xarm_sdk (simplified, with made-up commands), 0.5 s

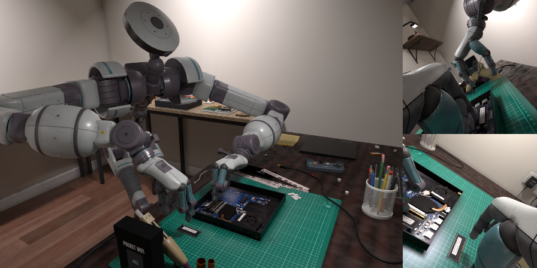R 682 -257 813, 5 4 -100, 95 32 6, 39, tips 21 17 153, 22 98 154, 9 55 93. L 662 -87 785, 25 -55 -80, -32 73 -61, 0, tips 29 -55 100, 26 -60 154, 8 -54 93. Base. Camera 1281 -628 1273, -75 59 -31, 62 78 -3
right.set_servo_cartesian([681.7, -256.8, 813.5, 176.6, -1.4, 108.8])
right.set_gripper_position(275)
right.move_thumb(21.1, 17.4, 153.4)
right.move_index(21.7, 98.1, 154.4)
right.move_middle(8.8, 54.6, 93.2)
left.set_servo_cartesian([661.6, -86.7, 784.7, -142.7, 0.0, -155.9])
left.set_gripper_position(0)
left.move_thumb(29.5, -54.6, 99.7)
left.move_index(26.0, -59.8, 153.5)
left.move_middle(8.2, -54.4, 93.4)
base.move(0.0, 0.0, 0.0)

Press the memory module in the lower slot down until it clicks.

right.set_servo_cartesian([681.8, -257.0, 813.2, 176.6, -1.4, 108.8])
right.set_gripper_position(277)
right.move_thumb(21.2, 17.0, 153.4)
right.move_index(21.7, 97.8, 154.4)
right.move_middle(8.8, 54.2, 92.8)
left.set_servo_cartesian([661.5, -86.8, 779.2, -142.7, 0.0, -155.9])
left.move_thumb(29.5, -54.8, 99.2)
left.move_index(25.9, -60.0, 153.4)
left.move_middle(8.1, -54.2, 93.9)
base.move(0.0, 0.1, 0.0)
